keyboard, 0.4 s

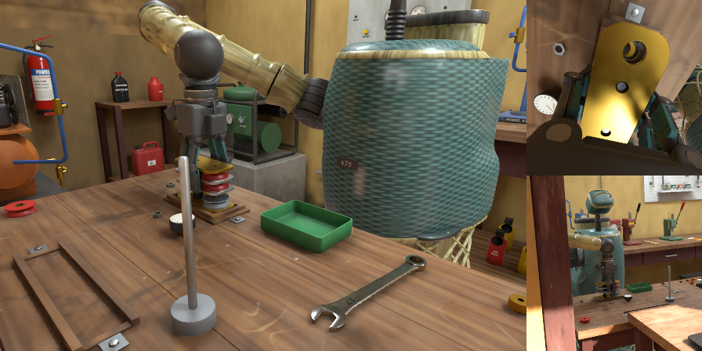R -115 214 660, 0 100 0, 70 0 71, 57. Camera 1075, 0 30 95, 100 0 0

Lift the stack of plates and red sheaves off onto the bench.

> r42 x12
